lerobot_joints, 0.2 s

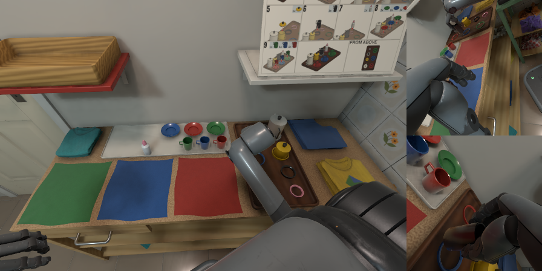R joints -17 15 -1 127 -17 -81 17, 413 -412 108, -11 -33 -94, 93 -37 3, 36, tips 17 28 126, 27 82 127, 6 80 129, -14 42 56. L joints -21 54 27 125 -82 95 117, 312 280 238, 0 0 -100, -17 99 0, 96, tips 17 13 122, 29 -106 123, 6 -107 125, -18 -107 121. Torso joints 666. Base. Head -28 48. Camera 120 -37 659, 59 -31 -74, -47 -88 0
{"right_j1.pos": -17.1, "right_j2.pos": 14.5, "right_j3.pos": -0.9, "right_j4.pos": 127.4, "right_j5.pos": -17.3, "right_j6.pos": -81.3, "right_j7.pos": 17.3, "right_grip.pos": 38, "right_thumb_x.pos": 17.1, "right_thumb_y.pos": 27.8, "right_thumb_z.pos": 125.7, "right_index_x.pos": 26.6, "right_index_y.pos": 81.6, "right_index_z.pos": 127.1, "right_middle_x.pos": 5.6, "right_middle_y.pos": 79.9, "right_middle_z.pos": 128.9, "right_ring_x.pos": -13.5, "right_ring_y.pos": 42.4, "right_ring_z.pos": 56.1, "left_j1.pos": -21.4, "left_j2.pos": 53.8, "left_j3.pos": 26.7, "left_j4.pos": 125.4, "left_j5.pos": -81.8, "left_j6.pos": 94.5, "left_j7.pos": 116.9, "left_grip.pos": 100, "left_thumb_x.pos": 16.9, "left_thumb_y.pos": 12.6, "left_thumb_z.pos": 122.0, "left_index_x.pos": 29.1, "left_index_y.pos": -106.0, "left_index_z.pos": 123.5, "left_middle_x.pos": 5.6, "left_middle_y.pos": -106.9, "left_middle_z.pos": 124.6, "left_ring_x.pos": -18.0, "left_ring_y.pos": -107.0, "left_ring_z.pos": 121.0, "t1.pos": 666.2, "forward.pos": 0.0, "left.pos": 0.0, "turn_left.pos": 0.0, "pan.pos": -28.1, "tilt.pos": 48.0}

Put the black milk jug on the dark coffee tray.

{"right_j1.pos": -17.8, "right_j2.pos": 13.4, "right_j3.pos": 3.4, "right_j4.pos": 126.4, "right_j5.pos": -19.3, "right_j6.pos": -83.0, "right_j7.pos": 20.4, "right_grip.pos": 23, "right_thumb_x.pos": 18.8, "right_thumb_y.pos": 43.9, "right_thumb_z.pos": 122.1, "right_index_x.pos": 25.5, "right_index_y.pos": 74.4, "right_index_z.pos": 126.8, "right_middle_x.pos": 5.6, "right_middle_y.pos": 71.6, "right_middle_z.pos": 127.6, "right_ring_x.pos": -13.4, "right_ring_y.pos": 42.0, "right_ring_z.pos": 56.3, "left_j1.pos": -21.5, "left_j2.pos": 53.8, "left_j3.pos": 26.7, "left_j4.pos": 125.4, "left_j5.pos": -81.8, "left_j6.pos": 94.6, "left_j7.pos": 116.9, "left_grip.pos": 100, "left_thumb_x.pos": 16.8, "left_thumb_y.pos": 12.6, "left_thumb_z.pos": 122.0, "left_index_x.pos": 29.1, "left_index_y.pos": -106.0, "left_index_z.pos": 123.5, "left_middle_x.pos": 5.6, "left_middle_y.pos": -106.9, "left_middle_z.pos": 124.6, "left_ring_x.pos": -18.0, "left_ring_y.pos": -107.0, "left_ring_z.pos": 121.0, "t1.pos": 666.3, "forward.pos": 0.0, "left.pos": 0.0, "turn_left.pos": 0.0, "pan.pos": -28.0, "tilt.pos": 48.0}
